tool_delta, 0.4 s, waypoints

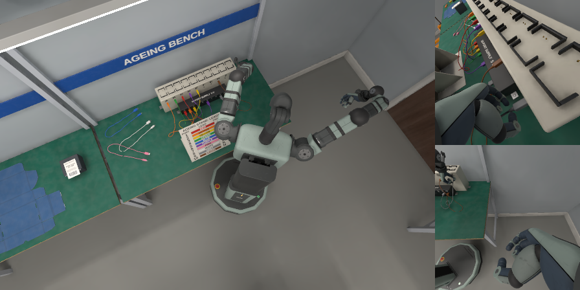R 773 1370 683, -55 71 -44, 2 54 84, 10, tips 15 24 91, 14 56 92, 5 36 62, -8 34 55. L 159 1600 992, 22 88 42, 72 -43 54, 8, tips 14 -25 91, 15 -54 91, 5 -36 58, -8 -35 54. Base. Camera 2523, 2 95 30, 100 -2 0

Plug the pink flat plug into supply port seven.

R500500500500500500499i500500500m500500500r500500500 L498501493500500500502t500501499i499499500m500500504r500501502 B500500500
